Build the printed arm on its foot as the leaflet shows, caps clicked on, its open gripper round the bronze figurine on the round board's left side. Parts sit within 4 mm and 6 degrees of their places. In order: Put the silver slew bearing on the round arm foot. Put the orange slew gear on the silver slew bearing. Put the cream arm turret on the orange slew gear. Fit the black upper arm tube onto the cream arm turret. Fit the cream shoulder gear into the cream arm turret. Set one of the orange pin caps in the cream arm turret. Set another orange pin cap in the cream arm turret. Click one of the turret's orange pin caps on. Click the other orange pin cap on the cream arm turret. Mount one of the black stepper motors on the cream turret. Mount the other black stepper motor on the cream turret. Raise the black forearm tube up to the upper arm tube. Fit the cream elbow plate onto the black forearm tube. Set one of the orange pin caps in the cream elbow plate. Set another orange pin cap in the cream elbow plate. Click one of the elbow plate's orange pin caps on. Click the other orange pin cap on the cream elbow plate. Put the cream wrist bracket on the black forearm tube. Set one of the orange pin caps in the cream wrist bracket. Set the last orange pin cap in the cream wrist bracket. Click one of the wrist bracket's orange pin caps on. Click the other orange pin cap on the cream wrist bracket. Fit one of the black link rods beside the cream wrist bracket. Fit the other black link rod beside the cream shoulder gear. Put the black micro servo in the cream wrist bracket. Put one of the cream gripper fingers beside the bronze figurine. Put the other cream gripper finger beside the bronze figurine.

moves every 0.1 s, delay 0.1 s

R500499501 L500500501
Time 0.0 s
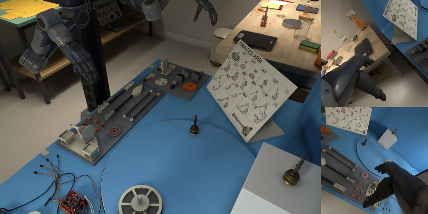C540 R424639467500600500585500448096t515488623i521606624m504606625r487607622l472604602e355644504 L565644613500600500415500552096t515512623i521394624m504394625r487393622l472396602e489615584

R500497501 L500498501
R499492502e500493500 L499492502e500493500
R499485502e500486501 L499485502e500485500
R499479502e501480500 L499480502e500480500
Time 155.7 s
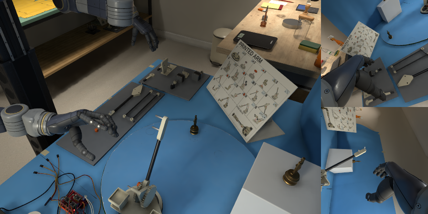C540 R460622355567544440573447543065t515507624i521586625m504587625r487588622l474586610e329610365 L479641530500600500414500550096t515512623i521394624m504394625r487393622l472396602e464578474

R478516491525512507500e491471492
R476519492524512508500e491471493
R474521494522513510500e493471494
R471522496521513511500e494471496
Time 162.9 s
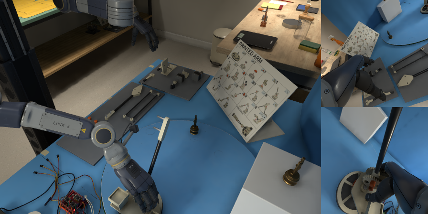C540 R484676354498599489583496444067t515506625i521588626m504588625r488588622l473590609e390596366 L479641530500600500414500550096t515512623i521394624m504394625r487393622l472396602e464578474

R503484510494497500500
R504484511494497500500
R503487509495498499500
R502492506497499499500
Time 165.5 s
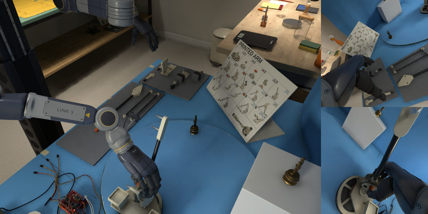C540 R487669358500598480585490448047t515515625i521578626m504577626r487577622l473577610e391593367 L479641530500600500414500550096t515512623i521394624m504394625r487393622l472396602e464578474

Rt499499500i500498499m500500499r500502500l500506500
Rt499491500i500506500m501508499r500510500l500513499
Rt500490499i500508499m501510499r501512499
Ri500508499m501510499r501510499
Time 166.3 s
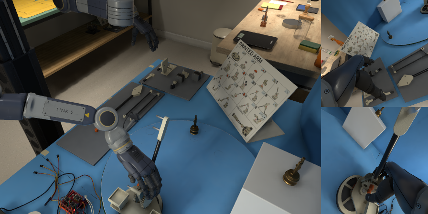C540 R486669358499598480585490448068t515505624i521588625m504588625r487589622l473590609e391593366 L479641530500600500414500550096t515512623i521394624m504394625r487393622l472396602e464578474

R499483504e502488499
R498473506499500500500e501484498
R498468508e498482497
R499472507
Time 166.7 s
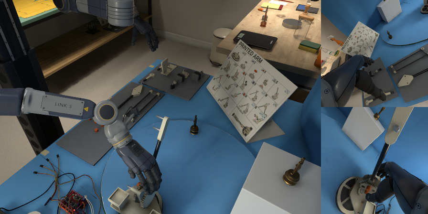C540 R486661360500598479585490448066t515506624i521587625m504587625r487588622l473590609e390586365 L479641530500600500414500550096t515512623i521394624m504394625r487393622l472396602e464578474

R499480505500499501500
R499489502
hold
R499499500
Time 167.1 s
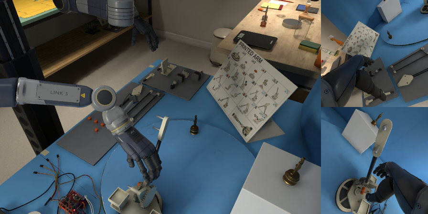C540 R486654362499598479586490449066t515506624i521587625m504587625r487588622l473590609e390583365 L479641530500600500414500550096t515512623i521394624m504394625r487393622l472396602e464578474

hold
R499498500
R497493501
R495488503
R490484508
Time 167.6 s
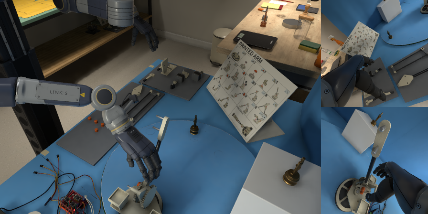C540 R485651362499598479586490449066t515506624i521587625m504587625r487588622l473590609e389582364 L479641530500600500414500550096t515512623i521394624m504394625r487393622l472396602e464578474

R484483515500499500500e493488496
R478488523501498500500e488488494
R473496531501496501500e488494494
R472502538501494501500e491497496
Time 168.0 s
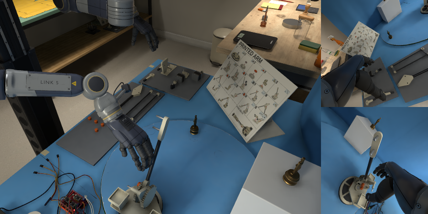C540 R478646370500598480587490451066t515506624i521587625m504587625r487588622l473590609e384577362 L479641530500600500414500550096t515512623i521394624m504394625r487393622l472396602e464578474

R473507543502493501500e494501497
R475507546503492501500e498502499
R478504550503490501500
R478503551502489502500
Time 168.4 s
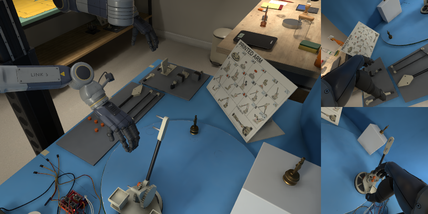C540 R466649392501599483593493463066t515506624i521587625m504587625r487588622l473590609e382577361 L479641530500600500414500550096t515512623i521394624m504394625r487393622l472396602e464578474

R479502551502490502500e510502504
R479502550503490501500e512502506
R479502549503490501500
R481502544503491501500
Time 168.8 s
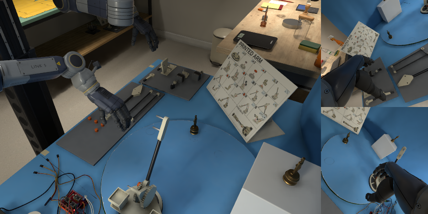C540 R458650412502599486597495477066t515506624i521587625m504587625r487588622l473590609e387579363 L479641530500600500414500550096t515512623i521394624m504394625r487393622l472396602e464578474

R484501537502492501500
R488501527501494501500e512502507
R492501517501496501500
R496500509
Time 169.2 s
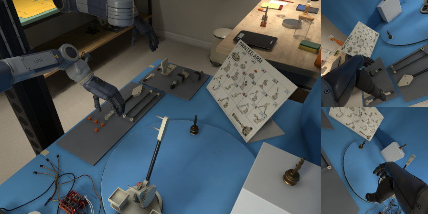C540 R452651426502599489599497487066t515506624i521587625m504587625r488588622l473590609e392581366 L479641530500600500414500550096t515512623i521394624m504394625r487393622l472396602e464578474

R498499503
hold
hold
hold
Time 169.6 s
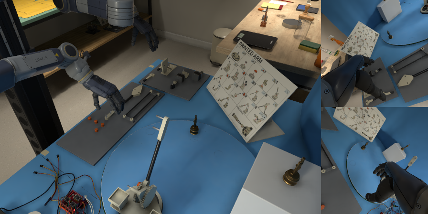C540 R452650428502599489599497488066t515506624i521587625m504587625r488588622l473590609e392581366 L479641530500600500414500550096t515512623i521394624m504394625r487393622l472396602e464578474

hold
B502502503
B506508513
B512517526
B519526539
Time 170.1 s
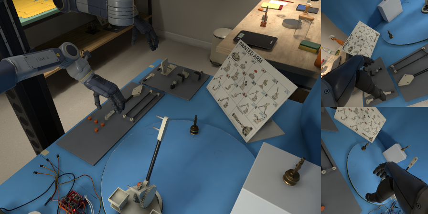C540 R455650430502599490599497490066t515506624i521587625m504587625r488588622l473590609e401581369 L479640534500600500412500548096t515512623i521394624m504394625r487393622l472396602e468578480

B524533550
B528539559
B531544567
B532548571
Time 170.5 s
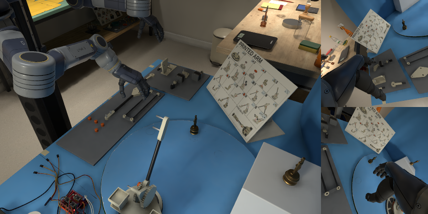C540 R485651460504599490599497510066t515506624i521587625m504587625r488588622l473590609e440581387 L489641566500600500405500530096t515512623i521394624m504394625r487393622l472396602e486579509

B533549573
B532548573
B531546569
B529542563
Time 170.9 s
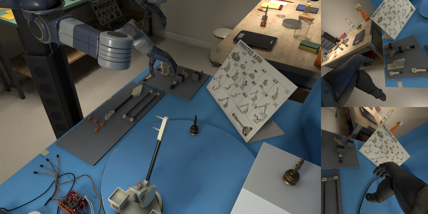C540 R510651500506599491595497531066t515506624i521587625m504587625r488588622l473590609e482581419 L490641605500600500400500508096t515512623i521394624m504394625r487393622l472396602e501578548

B525536555
B520528545
B515521532
B510512519
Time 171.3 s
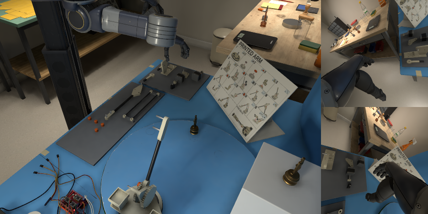C540 R520651527507599492590498544066t515506624i521587625m504587625r488588622l473590609e505581444 L487641628500600499400500495096t515512623i521394624m504394625r487393622l472396602e505578574

hold
hold
hold
hold
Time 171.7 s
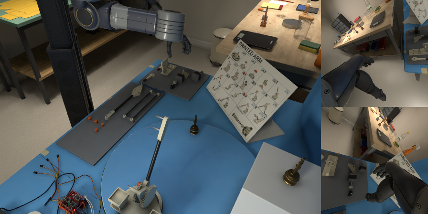C540 R521650530507599492589497545066t515506624i521587625m504587625r488588622l473590609e506581446 L486640630500600500400500493096t515512623i521394624m504394625r487393622l472396602e505578576

hold
hold
hold
hold
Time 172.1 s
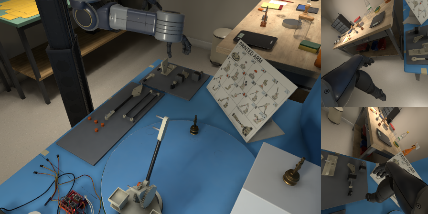C540 R521651531507599492589497545066t515506624i521587625m504587625r488588622l473590609e506581446 L486641631500600500400500493096t515512623i521394624m504394625r487393622l472396602e505578576

hold
hold
Ri500501500
Rt500497501i500504501m500502501r500497499
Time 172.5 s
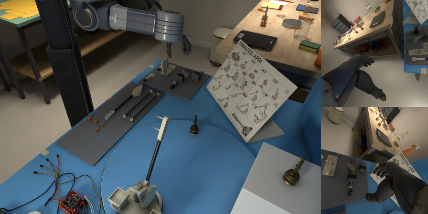C540 R521650530507599492589497545066t515506624i521587625m504587625r488588622l473590609e506581446 L486641631500600500400500493096t515512623i521394624m504394625r487393622l472396602e505578576

Rt500491501i501510501m501507501r500478493l501489502
Rt500485499i502515499m502513500r501461476l505463495
Rt500485498i502514498m502516500r502458454l507449472
Rm502512499r503475453l504462454
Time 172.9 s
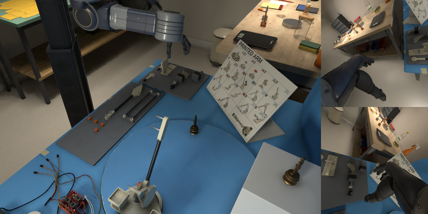C540 R521650530507599492589497545088t515495625i522600626m505597626r488556607l476565609e506581446 L486641631500600500400500493096t515512623i521394624m504394625r487393622l472396602e505578576

Rr501491469l502485459
Rl499501479
Rr500500498l501501494
R499501500t500510501i501494501m500494500r500500499l501501496
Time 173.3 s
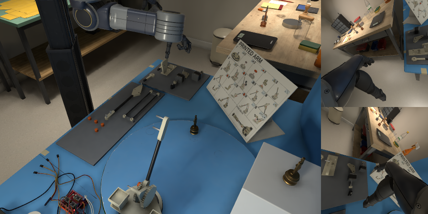C540 R521650530507599492589497545096t515488623i523606624m506606625r490540567l478539563e506581446 L486641631500600500400500493096t515512623i521394624m504394625r487393622l472396602e505578576

R500505502500498500500t500511501i501488501m500487500l501500497
R502511505501494501500t500513501i500487501m500487500
R504519509501491502500t500512500i500488500m500488500
R505526511502488502500t500513500i500488500m500488500
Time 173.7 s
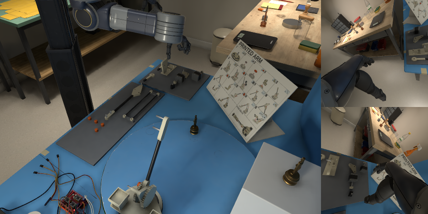C540 R522654532506600493586498551078t515500624i524593626m506594625r490540566l479539560e506584446 L486641631500600500400500493096t515512623i521394624m504394625r487393622l472396602e505578576

R506532515503485503500t500512500i500489500m500488500e500512502
R507536516503483503500t500507500i500498500m500497500
R507537515502483503500t501500500i500499500m500499500
R506535514502486503500t500505500i500497500m500497500
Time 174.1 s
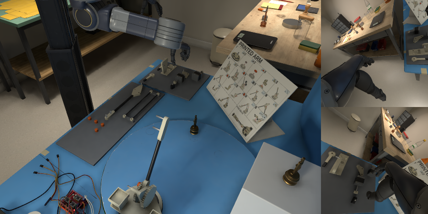C540 R525669539503600497572500569055t515513624i524583626m506583625r490540566l479539560e507590449 L486641631500600500400500493096t515512623i521394624m504394625r487393622l472396602e505578576

R505530511502489502500t501522497i499487499m500487498r500501498l500501498e503510512
R503524507502492501500t500502500i500497500m500497500r500501500l500501500e502508509
R501516503e501506506
R499510501501499500500r500500501l500499501e500505503
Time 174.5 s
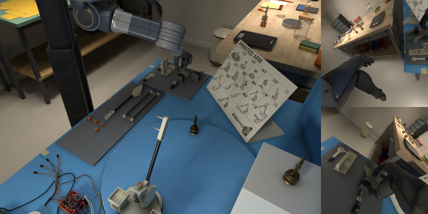C540 R527682543500600500561500579039t515523624i523576625m506576624r490541565l479540559e508594453 L486641631500600500400500493096t515512623i521394624m504394625r487393622l472396602e505578576

Re500503502
hold
hold
hold
